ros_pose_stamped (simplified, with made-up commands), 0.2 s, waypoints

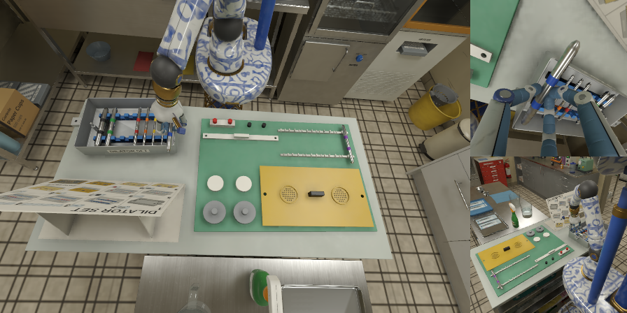R 423 -187 100, 1 -19 -98, 6 -98 19, 8, tips 0 -21 146, 8 4 144, -5 4 145. Base. Camera 811 1 732, -42 7 -91, -2 100 8
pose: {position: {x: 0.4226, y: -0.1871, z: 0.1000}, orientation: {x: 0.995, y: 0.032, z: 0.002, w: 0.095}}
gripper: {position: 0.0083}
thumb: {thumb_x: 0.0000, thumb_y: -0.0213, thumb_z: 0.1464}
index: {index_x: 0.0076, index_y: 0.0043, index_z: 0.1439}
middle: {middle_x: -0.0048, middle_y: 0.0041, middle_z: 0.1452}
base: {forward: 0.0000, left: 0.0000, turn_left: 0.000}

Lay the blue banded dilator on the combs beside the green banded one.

pose: {position: {x: 0.4175, y: -0.2408, z: 0.1008}, orientation: {x: 0.993, y: 0.034, z: 0.005, w: 0.109}}
gripper: {position: 0.0000}
thumb: {thumb_x: 0.0000, thumb_y: -0.0056, thumb_z: 0.1388}
index: {index_x: 0.0022, index_y: -0.0021, index_z: 0.1399}
middle: {middle_x: 0.0041, middle_y: -0.0084, middle_z: 0.1371}
base: {forward: 0.0001, left: 0.0001, turn_left: 0.000}
